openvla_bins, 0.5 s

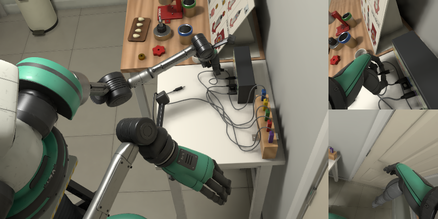R 75 158 836, 12 59 80, 96 15 -25, 96, tips 15 -12 123, 21 106 124, 4 106 125, -13 107 122, -28 104 102. L 212 -145 1488, 37 73 58, 1 62 -79, 0, tips 17 -35 106, 21 -55 108, 6 -45 63, -10 -43 56, -22 -41 51. Base. Camera 2025, -12 -59 -80

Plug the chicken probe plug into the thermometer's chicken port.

128 128 128 128 128 128 255 128 128 128 128 128 128 128 128 128 128 128 128 128 128 128 136 129 131 128 127 129 0 128 131 130 128 124 130 128 128 128 128 128 128 128 128 128 128 128 128
